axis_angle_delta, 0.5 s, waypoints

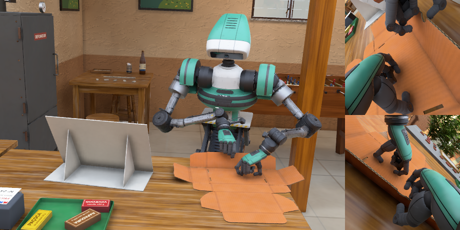R 399 88 824, 18 8 -98, 89 41 19, 20, tips 16 23 106, 17 72 107, 7 44 69, -10 40 61, -21 39 56. L 473 184 779, 1 0 -100, -35 94 -1, 28, tips 17 -17 107, 16 -76 108, 6 -43 74, -10 -40 66, -21 -39 59. Base. Camera 2045 276 1461, -93 -27 -26, -29 96 4

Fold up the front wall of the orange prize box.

right position: -0.7 -0.1 -0.3; rotation: 0.41 -0.91 0.01 1.3; gripper: 1.5; thumb: 0.1 0.1 0.0; index: 0.0 -0.3 0.1; middle: 0.0 0.0 0.5; ring: 0.0 0.1 0.5; little: 0.0 0.0 0.4
left position: -0.1 0.1 -0.1; rotation: 0.42 0.89 -0.19 0.4; gripper: 3.0; thumb: 0.0 0.1 0.0; index: -0.1 -0.2 0.1; middle: 0.0 0.0 0.0; ring: 0.0 0.0 0.0; little: 0.1 0.1 -0.1
base: 0.0 0.0 0.0
